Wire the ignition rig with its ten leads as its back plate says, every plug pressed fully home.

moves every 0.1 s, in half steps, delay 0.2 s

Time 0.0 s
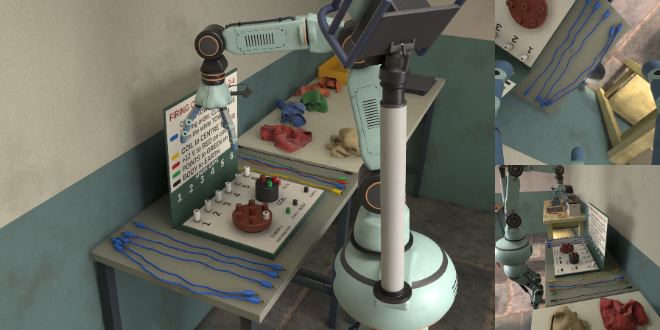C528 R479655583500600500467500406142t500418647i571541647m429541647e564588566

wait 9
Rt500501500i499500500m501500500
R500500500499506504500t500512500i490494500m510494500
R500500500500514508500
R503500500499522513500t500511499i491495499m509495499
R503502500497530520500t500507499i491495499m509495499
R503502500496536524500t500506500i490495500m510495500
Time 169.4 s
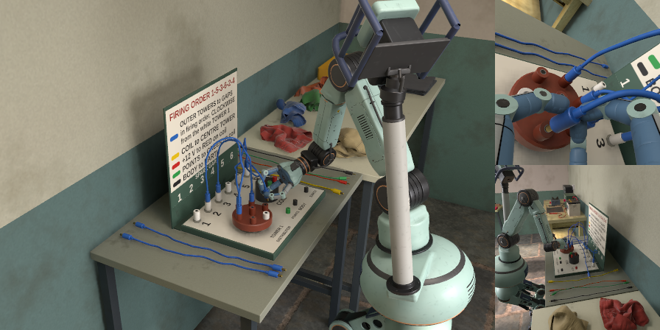C528 R512730638418533454446479581010t500482634i505507632m490507631e575628637

hold
R499498499501500501500
hold
R500500500
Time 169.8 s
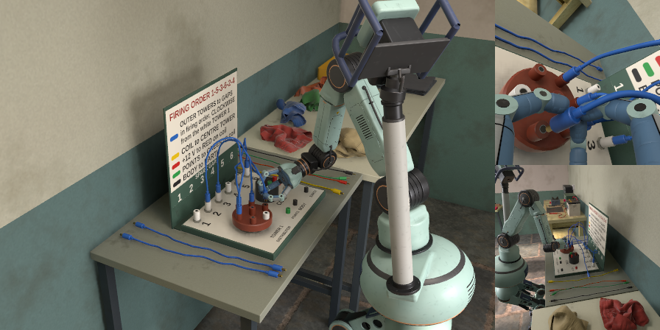C528 R512730637416531455446470579010t500482634i505507632m490507631e575629638

hold
hold
R501506499499500501500
R503510497
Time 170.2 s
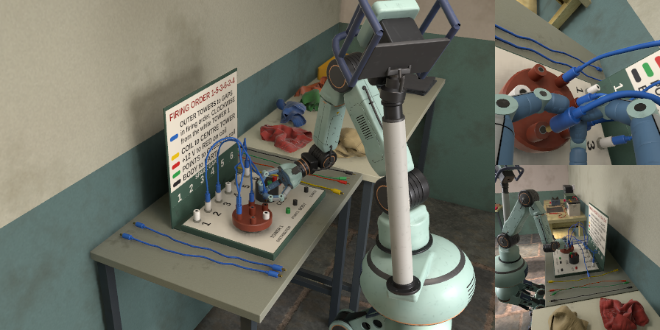C528 R512730637416531455447470579010t500482634i505507632m490507631e575629638

R500510500
R497510500
R497508500
R496508501
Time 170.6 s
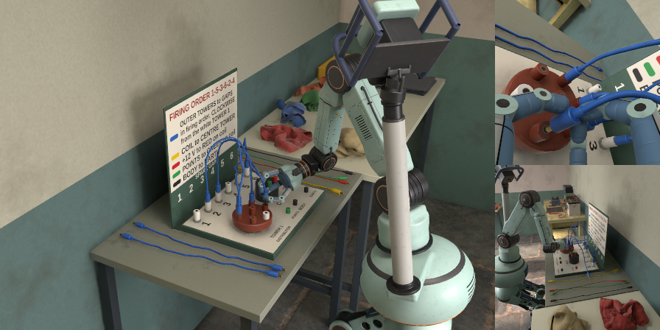C528 R512732637416530455447470579010t500482634i505507632m490507631e574631639

R496508501
R496508501
R497506500
R500504500
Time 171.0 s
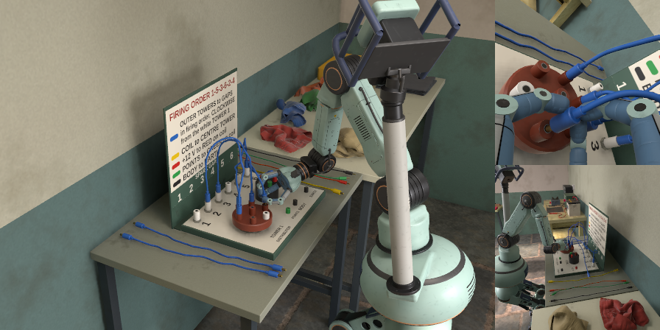C528 R511733637416530455447470579010t500482634i505507632m490507631e572632641

R503504500t500508496i496494496m504497497
R503504500i495494496m504496497
Rm505496497
hold
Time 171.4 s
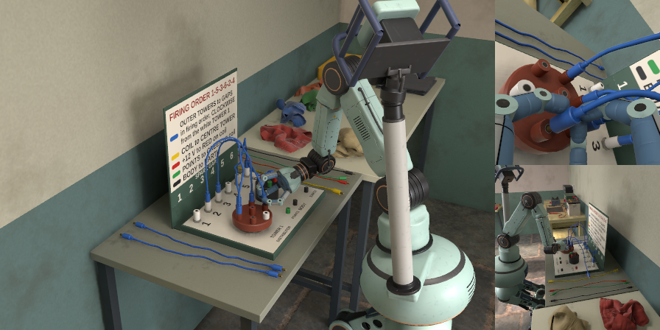C528 R511734637416530455447470579010t500482634i505507632m490507631e572633641

Rt500508495i495493495
hold
hold
R501506499
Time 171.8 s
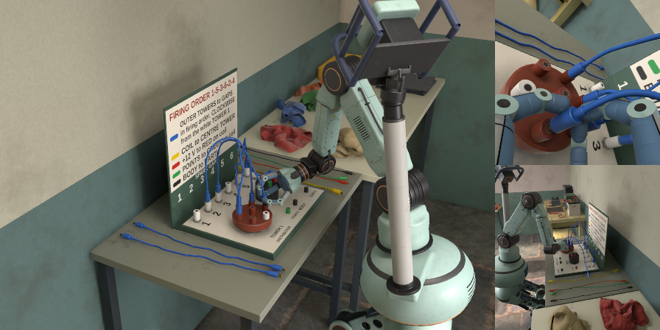C528 R511734637416530455447470579009t500483634i505507632m491507631e572633641

R501510499
R501510501
R501510501
hold
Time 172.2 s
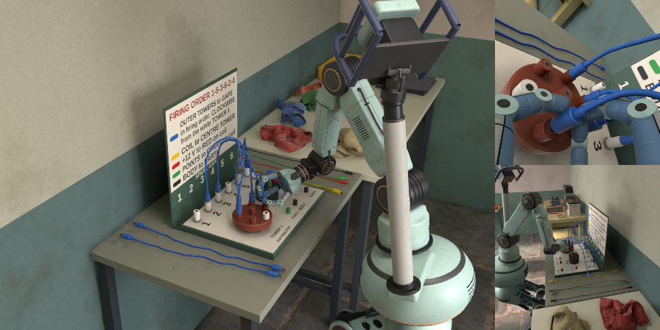C528 R511735637416530455447470579009t500483633i506507632m491508631e572633641

hold
hold
Rt500506496i496494496m502496497
R499504501t500502498i503498499m497499500
R501500501506500491500t500496499i511503500m491503501
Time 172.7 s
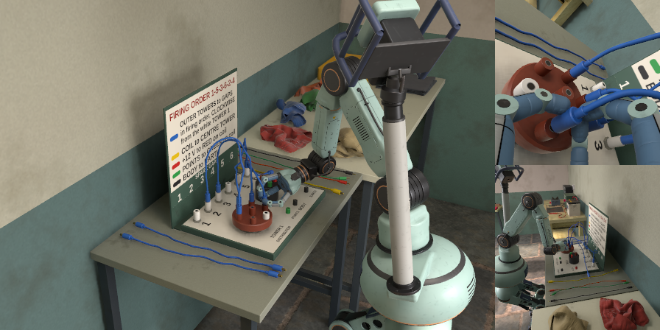C528 R511736637416530455447470579009t500483633i506507632m492508631e572633642

R501496501511500480500t500494500i513504501m489504502
R503494500518500467500t500494500i513505502m489504502
R506492500523500456500i511504502m495502501
R504490499526500450500t500499499i509503501
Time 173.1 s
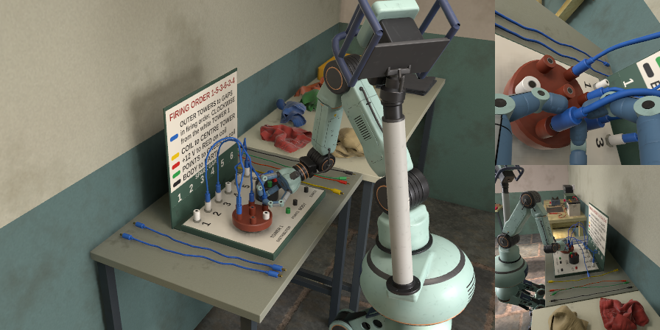C528 R511736637418538456445471578020t500479633i513509631m485510631e573630638

R503490500526500450500t500501500
R500492500528500449500i506502501
R500492500529498450500
R499490499529498450500i504502502
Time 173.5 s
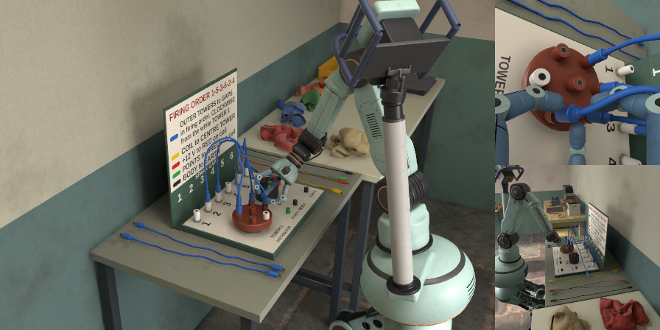C528 R513735637437570465436478573032t500476632i521512632m480512633e581619621

R499492499528500449500
R496494499528500449500i504501502
R496494499528500451500
R496496499523500461500
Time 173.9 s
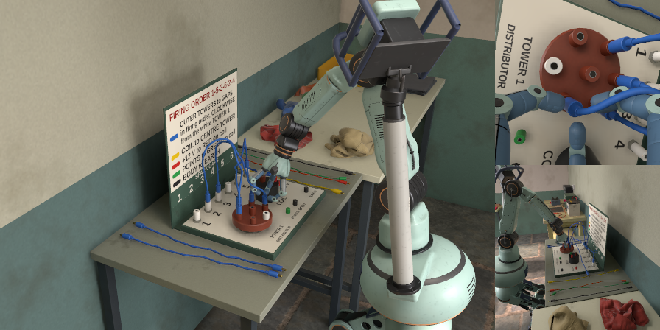C528 R514735638463591479430487570031t500477633i520512632m480512633e585616612

R496498499517500471500
R496500499510500481500
Ri508502503
hold
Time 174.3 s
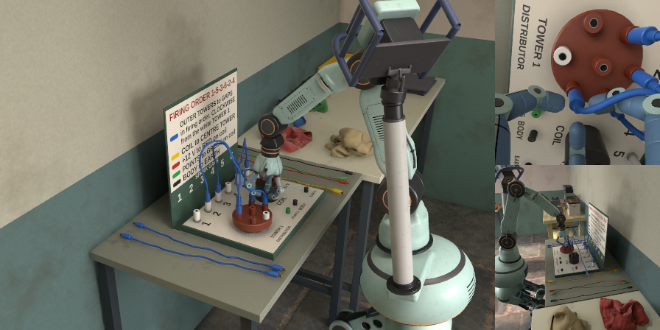C528 R515734639492600496427497569029t500477633i518511632m480512633e581617611

Ri509503503
hold
hold
Ri509503502
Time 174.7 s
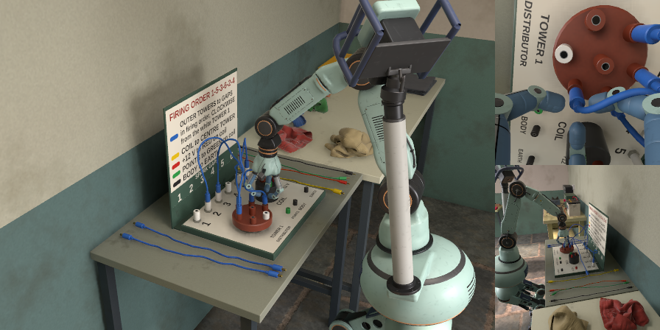C528 R515734639496600499427498569029t500477633i519511633m480512633e580618611

hold
hold
R496502493t500505500i498498501m504498500
R494504492i496498500
R494504492t500505500i496498500m504498500
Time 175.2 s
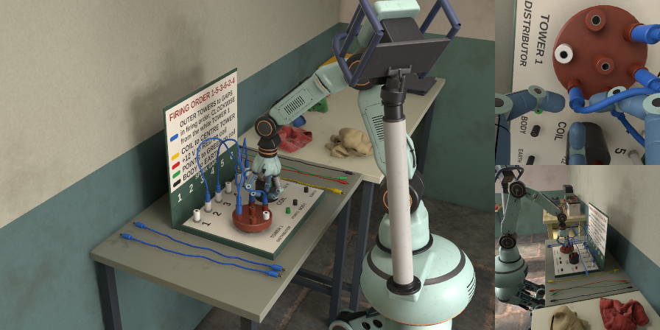C528 R515734639497600499427498569030t500477633i519511633m480512633e580618611

Rt500504500i496497500m504497500
Rt500504500i497497501m504497500
Rt500504500i498497501m504497500
Rt500504500i497498501m505498500
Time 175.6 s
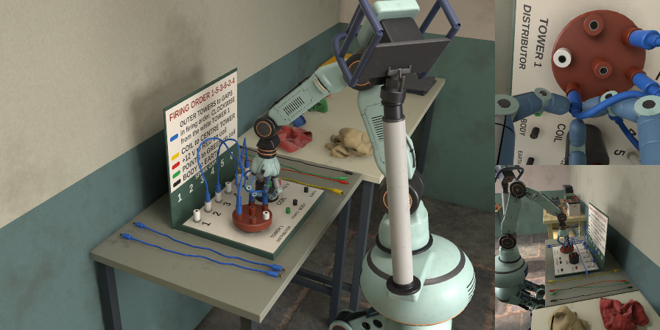C528 R515734638497600499427498569018t500482633i512508632m484510633e579618611

Rt500500499i501500500m505498500
Rt500499499m505498500
Rm504497500
Rt500505498i495496497m504498497
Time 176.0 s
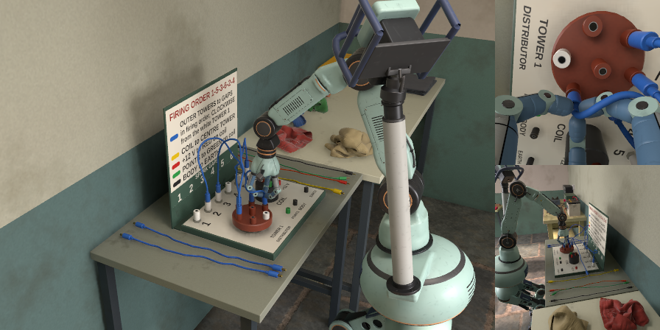C528 R514734638497600499427498569008t500486633i509506633m489506633e579618611

R501510499
R501514499
R501516499t500504498i495497497m502498498
R501522499i495496497m503498498
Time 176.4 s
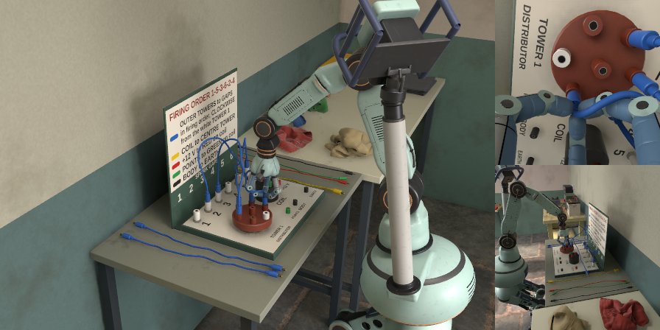C528 R514734638497600499427499569006t500486632i508505632m493504632e579618611

R501526499t500504499i494495497m504497498
R500528500t500505499i494495496m505497498
R500530500i493495496
Rt500506499i492494495m506496497
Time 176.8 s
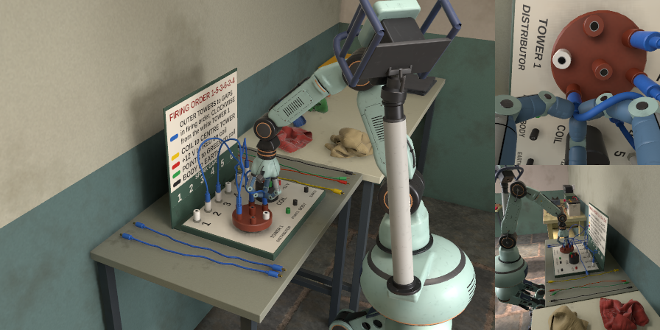C528 R515735638497600499427498569005t500487630i507506631m492505629e579618611

hold
Rt500507499i491493495m508496497
Rt500507498i491493494m508495496
hold
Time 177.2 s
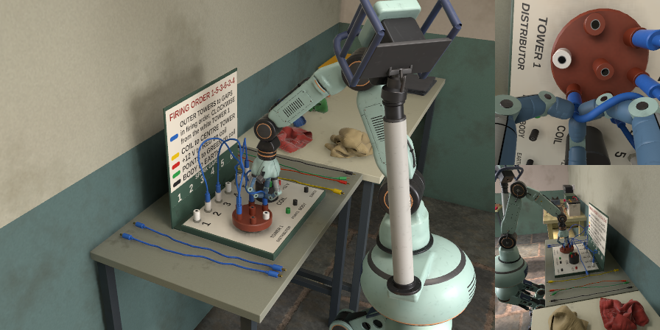C528 R515735638497600499427498569005t500487629i507506630m492505629e578618612

R500526497t500508498i489492493m510494495
R500528497
R500532497t500509497i488491492m511494494
R500534497t500510496i488491491m512493493
R500538497
R499534496t500510496i487490490m513492492
Rt500511496m514492491
Ri486489489
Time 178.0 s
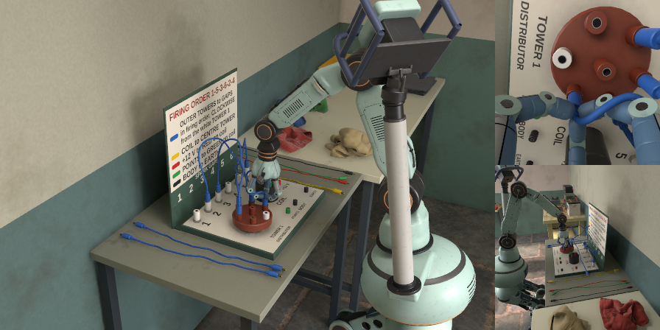C528 R515737638496600499427498569005t500488629i506506630m491505629e578618612

Rt500512495m515491490
Ri485489488m516491490
hold
R497522494t500513494i484488486m517490488
R497504494
R499498496t500514493i483487485m518489487
Rt500514491i482487482m519489484
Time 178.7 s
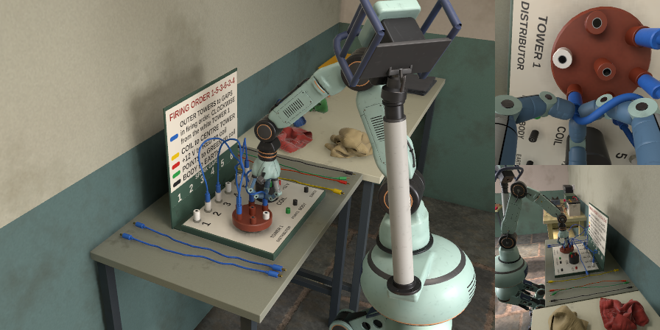C528 R515736638497600499427498569005t500488630i506506630m491505630e578618612

Rt500515489i481486480m519489482
Rt500516488i480486479m520488481
hold
R497502497t500517488i479485478m521487480
R497500497t500517487i479485477m522487479
R499498496t500518487i478485476m523487478
Rt500519485i478484474m523487476
Ri477484473m524486475
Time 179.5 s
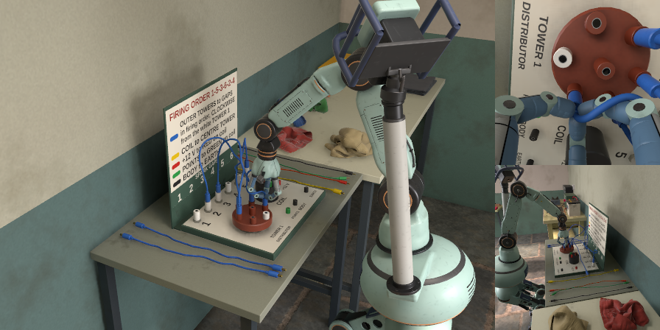C528 R515736638497600499427499569004t500489632i506506633m492505632e578618612

Rt500520484i476484472m524486474
Ri476483471m525485473
R497500497t500517486i479485476m522487478
Rt500507493i491492488m511493489
Rt500496499i506500498m497502499
Rt500493501i510503500m492504501
R499500496t500492502i512504501m491505502
Ri512504502
Rt500498500i512504502m497502500
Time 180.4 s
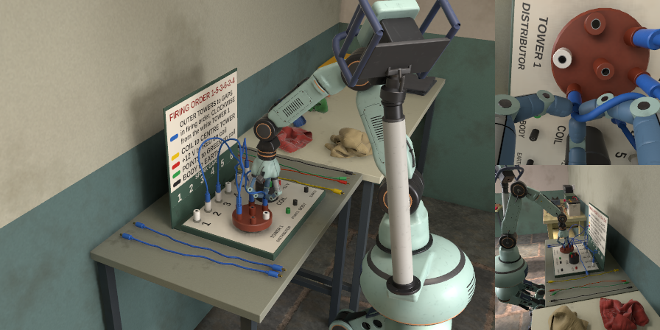C528 R515736638497600499427499569011t500484632i509507630m488507632e578618612

Rt500501500i512503503m500501500
Rm501500500
Rt500501500i511503503
Ri511503504
Ri511503504
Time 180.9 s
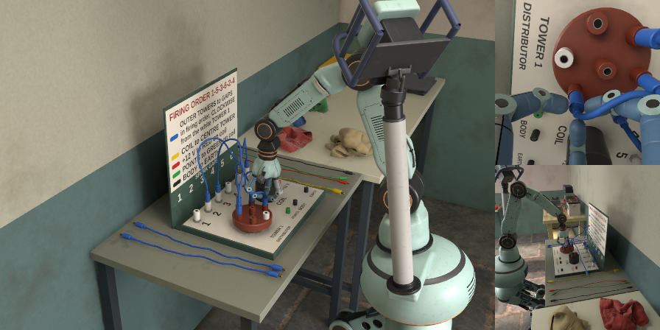C528 R515736638497600498427499569020t500482633i514509631m484510633e579618612

Rt500499500i512503504m499500500
R494500497497500503500t500495500i516505503m496502500
R494498497494500509500
R497498497490500519500t500497500i516506502
R497498497485500527500
R497498500481500534500i513505501
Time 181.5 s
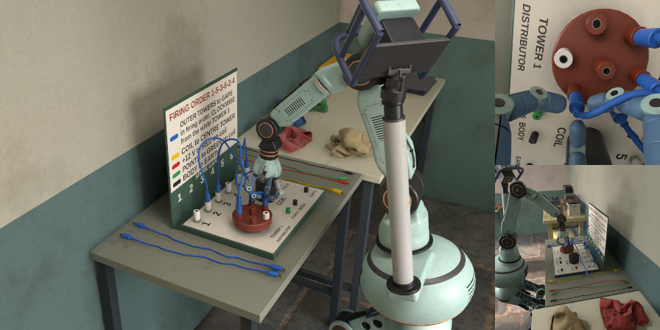C528 R515736638493600496428498569027t500478633i518510633m481511633e580618612

R499498501477500541500
R500498503475500546500i510503501
R500498503475500548500i507502502
R500498503474500550500i505501501
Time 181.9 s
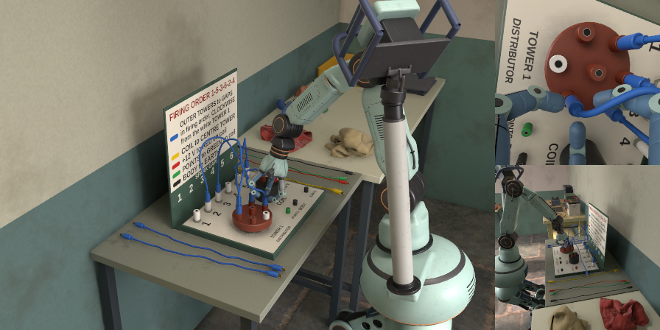C528 R515736638469593482429490570033t500477633i524513633m480512633e585616612

R500498503472500551500i503500501
R499498504474500550500i502500501
R499498504474500550500i500499501
R500500503477500544500i499499500
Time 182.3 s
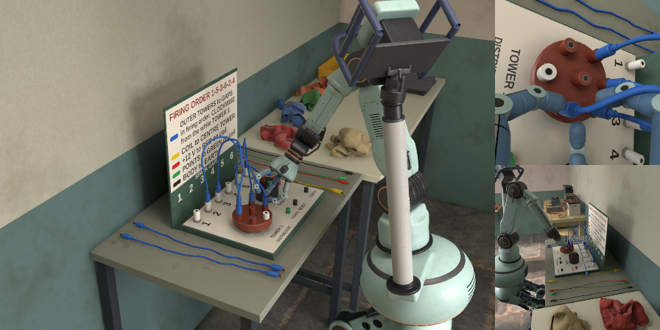C528 R514735638438571466435479573035t500477633i526514634m480512633e583618620

R501500504479500539500i498499500
R500500503485500530500i496499499
R501502501489500523500i495499499
R500502500493500513500i495499499
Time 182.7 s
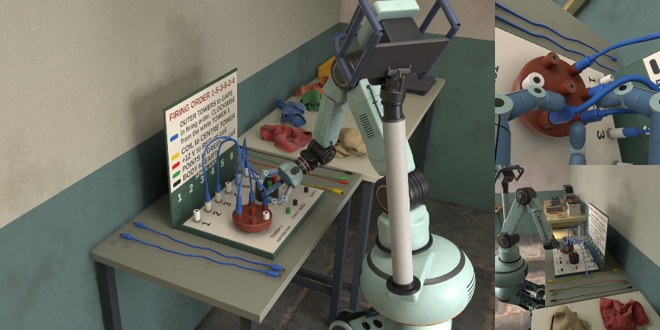C528 R514734638420541456443472577034t500477633i525513634m480512633e576627635

R500500500i496498499
Ri498499499
hold
Rt500501500i498499500m501499500
